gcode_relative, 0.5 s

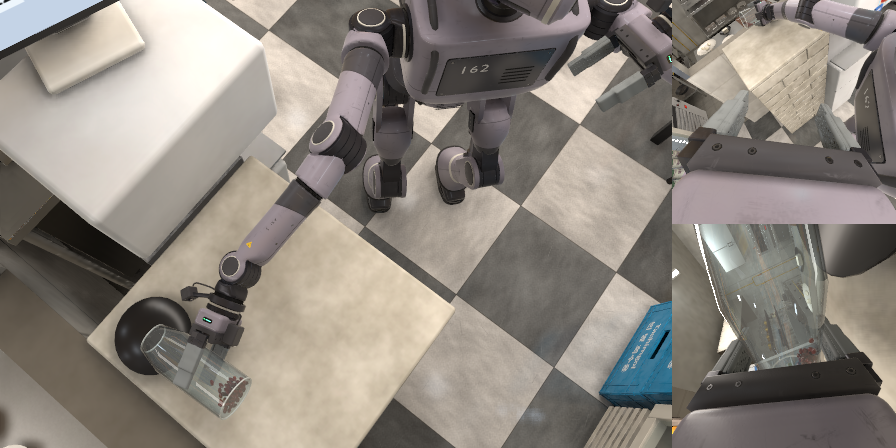R 697 -656 81, 87 -47 -14, -3 23 -97, 86. L 305 78 280, 30 -80 -51, -90 -6 -42, 94. Camera 741 -410 1128, -28 3 -96, 12 99 0

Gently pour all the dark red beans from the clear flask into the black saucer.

T1 G91 G1 X-2.7 Y-6.2 Z6.4 A5.8 B-3.5 C-1.3 S75.8
